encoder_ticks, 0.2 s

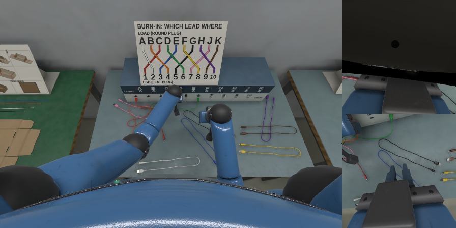R joints -9 -9 126 -3 -96 8, 440 -171 160, 37 0 -93, 1 -100 0, 21. L joints -27 27 59 -11 -65 30, 622 -14 44, 39 0 -92, 0 -100 0, 13. Torso joints 756. Base. Head 0 62. Camera 95 0 863, 47 0 -88, 0 -100 0
1947,1949,3481,2013,960,2134,21,1743,2351,2715,1920,1311,2385,13,756,0,0,2048,2049,2753

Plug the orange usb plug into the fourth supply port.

1947,1949,3481,2013,960,2134,21,1743,2352,2713,1920,1312,2386,27,756,0,0,2048,2047,2753
